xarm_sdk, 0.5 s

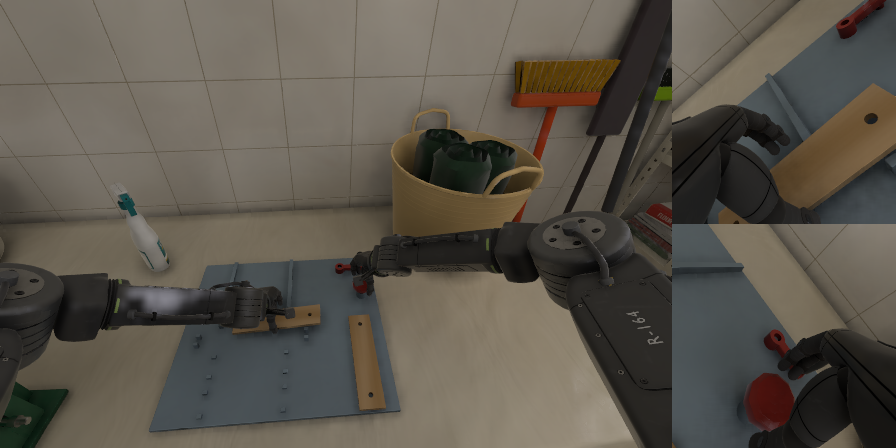R 632 -112 66, 0 0 -100, 95 31 0, 60, tips 13 3 104, 20 76 105, 5 75 105, -8 34 56, -18 33 50. L 567 107 37, 0 -10 -100, -100 0 0, 63, tips 13 -1 104, 20 -77 105, 5 -77 105, -9 -34 56, -18 -33 50. Base. Camera 141 -6 662, 77 -6 -63, -7 -100 0
right.set_servo_cartesian([631.8, -111.7, 65.6, -180.0, -0.1, 108.2])
right.set_gripper_position(631)
right.move_thumb(12.6, 3.0, 104.0)
right.move_index(20.1, 75.7, 105.1)
right.move_middle(5.3, 75.1, 104.7)
right.move_ring(-8.4, 33.5, 55.5)
right.move_little(-18.0, 32.7, 50.0)
left.set_servo_cartesian([566.7, 107.0, 37.2, 179.8, -5.5, -90.0])
left.set_gripper_position(663)
left.move_thumb(13.0, -1.5, 104.0)
left.move_index(20.4, -77.2, 105.2)
left.move_middle(5.3, -76.8, 105.2)
left.move_ring(-8.6, -33.5, 55.6)
left.move_little(-17.7, -33.1, 49.6)
base.move(0.0, 0.0, 0.0)

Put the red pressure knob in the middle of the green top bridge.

right.set_servo_cartesian([631.1, -111.6, 58.4, -180.1, 0.0, 108.2])
right.set_gripper_position(543)
right.move_thumb(12.6, 10.0, 104.0)
right.move_index(20.1, 69.7, 105.1)
right.move_middle(5.3, 70.1, 104.7)
right.move_ring(-8.5, 33.4, 54.9)
right.move_little(-17.8, 32.7, 50.1)
left.set_servo_cartesian([566.4, 106.9, 29.3, 179.9, -5.5, -89.9])
left.set_gripper_position(576)
left.move_thumb(13.0, -8.5, 104.0)
left.move_index(19.4, -71.2, 105.2)
left.move_middle(5.3, -71.8, 105.1)
left.move_ring(-8.7, -33.9, 55.4)
left.move_little(-17.4, -33.2, 49.6)
base.move(0.0, 0.1, 0.0)
